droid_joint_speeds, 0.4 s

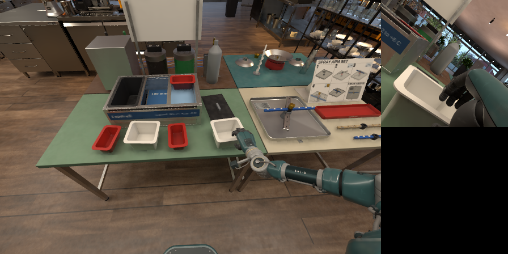R joints 53 62 -99 98 -49 -41 128, 582 -249 117, 60 7 -80, 79 12 60, 36, tips 15 21 124, 21 72 125, 4 72 125, -13 73 121, -28 74 109. Torso joints 802. Base. Head -2 49. Camera 131 -7 741, 66 -2 -75, -3 -100 0

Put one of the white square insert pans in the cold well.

[-0.06, -0.14, 0.03, -0.22, -0.09, 0.04, 0.10, 0.69, 0.002, 0.017, -0.002, 0.000, -0.007, -0.001, -0.001, -0.005, 0.001, 0.000, -0.006, 0.000, 0.000, -0.005, 0.000, 0.000, 0.000, 0.000, 0.000, 0.00, 0.00]
